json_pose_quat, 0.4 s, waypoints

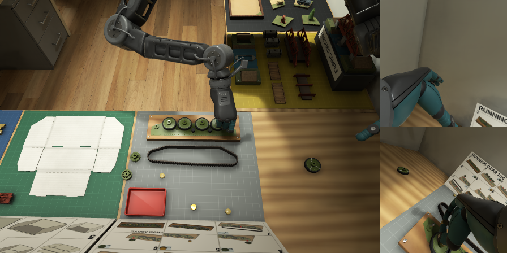R 503 -76 60, 5 1 -100, 98 17 5, 4, tips 18 33 106, 18 59 108, 7 44 65, -10 42 58. L 751 165 371, 59 -51 -63, -73 -67 -15, 96, tips 15 12 123, 21 -106 124, 4 -106 125, -13 -107 122. Base. Camera 926 -165 748, -52 -3 -86, -2 100 -2
{"right": {"position": [0.503, -0.076, 0.060], "rotation": [0.017, 0.644, 0.765, 0.019], "gripper": 0.004, "thumb": [0.018, 0.033, 0.106], "index": [0.018, 0.059, 0.108], "middle": [0.007, 0.044, 0.065], "ring": [-0.010, 0.042, 0.058]}, "left": {"position": [0.751, 0.165, 0.371], "rotation": [0.111, 0.813, -0.393, 0.415], "gripper": 0.096, "thumb": [0.015, 0.012, 0.123], "index": [0.021, -0.106, 0.124], "middle": [0.004, -0.106, 0.125], "ring": [-0.013, -0.107, 0.122]}, "base": [0.000, 0.000, 0.000]}

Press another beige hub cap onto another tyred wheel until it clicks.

{"right": {"position": [0.483, -0.149, 0.049], "rotation": [0.018, 0.647, 0.762, 0.019], "gripper": 0.001, "thumb": [0.018, 0.037, 0.104], "index": [0.019, 0.053, 0.105], "middle": [0.007, 0.045, 0.063], "ring": [-0.010, 0.043, 0.056]}}
